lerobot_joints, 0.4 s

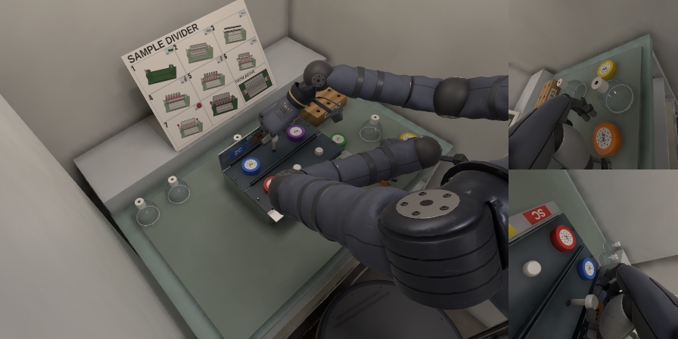R joints 53 -1 -57 64 62 -60 -63, 581 145 132, 36 8 -93, -22 98 0, 10, tips 18 29 107, 18 63 108, 7 44 66, -10 42 59, -21 41 53. L joints 51 7 -98 106 12 -81 65, 365 -113 57, 8 11 -99, -79 61 0, 68, tips 15 -5 125, 23 -88 125, 6 -89 126, -10 -40 66, -22 -39 60. Torso joints 780. Base. Camera 18 456 836, 55 -24 -80, -48 -88 -6
{"right_j1.pos": 53.2, "right_j2.pos": -1.4, "right_j3.pos": -57.5, "right_j4.pos": 63.9, "right_j5.pos": 61.8, "right_j6.pos": -60.0, "right_j7.pos": -63.2, "right_grip.pos": 10, "right_thumb_x.pos": 17.8, "right_thumb_y.pos": 28.7, "right_thumb_z.pos": 107.0, "right_index_x.pos": 18.0, "right_index_y.pos": 62.6, "right_index_z.pos": 107.9, "right_middle_x.pos": 6.7, "right_middle_y.pos": 44.2, "right_middle_z.pos": 65.5, "right_ring_x.pos": -10.2, "right_ring_y.pos": 41.7, "right_ring_z.pos": 58.6, "right_little_x.pos": -21.4, "right_little_y.pos": 40.7, "right_little_z.pos": 52.8, "left_j1.pos": 50.5, "left_j2.pos": 7.2, "left_j3.pos": -98.2, "left_j4.pos": 105.9, "left_j5.pos": 12.1, "left_j6.pos": -80.5, "left_j7.pos": 65.0, "left_grip.pos": 71, "left_thumb_x.pos": 14.6, "left_thumb_y.pos": -5.0, "left_thumb_z.pos": 124.5, "left_index_x.pos": 23.3, "left_index_y.pos": -88.1, "left_index_z.pos": 125.4, "left_middle_x.pos": 5.8, "left_middle_y.pos": -88.6, "left_middle_z.pos": 125.5, "left_ring_x.pos": -10.1, "left_ring_y.pos": -40.2, "left_ring_z.pos": 65.8, "left_little_x.pos": -21.6, "left_little_y.pos": -38.6, "left_little_z.pos": 59.7, "t1.pos": 780.4, "forward.pos": 0.0, "left.pos": 0.0, "turn_left.pos": 0.0}

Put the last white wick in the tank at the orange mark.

{"right_j1.pos": 53.6, "right_j2.pos": -1.7, "right_j3.pos": -58.6, "right_j4.pos": 62.9, "right_j5.pos": 61.5, "right_j6.pos": -59.6, "right_j7.pos": -63.2, "right_grip.pos": 7, "right_thumb_x.pos": 17.8, "right_thumb_y.pos": 29.7, "right_thumb_z.pos": 105.7, "right_index_x.pos": 18.7, "right_index_y.pos": 58.6, "right_index_z.pos": 106.1, "right_middle_x.pos": 6.7, "right_middle_y.pos": 44.2, "right_middle_z.pos": 65.7, "right_ring_x.pos": -10.3, "right_ring_y.pos": 41.8, "right_ring_z.pos": 59.5, "right_little_x.pos": -21.4, "right_little_y.pos": 40.7, "right_little_z.pos": 53.8, "left_j1.pos": 50.5, "left_j2.pos": 7.2, "left_j3.pos": -98.2, "left_j4.pos": 105.9, "left_j5.pos": 12.1, "left_j6.pos": -80.5, "left_j7.pos": 65.0, "left_grip.pos": 72, "left_thumb_x.pos": 14.6, "left_thumb_y.pos": -4.5, "left_thumb_z.pos": 124.5, "left_index_x.pos": 23.3, "left_index_y.pos": -88.3, "left_index_z.pos": 125.4, "left_middle_x.pos": 5.8, "left_middle_y.pos": -88.8, "left_middle_z.pos": 125.6, "left_ring_x.pos": -10.2, "left_ring_y.pos": -40.1, "left_ring_z.pos": 65.7, "left_little_x.pos": -21.3, "left_little_y.pos": -38.6, "left_little_z.pos": 59.8, "t1.pos": 780.5, "forward.pos": 0.0, "left.pos": 0.0, "turn_left.pos": 0.0}
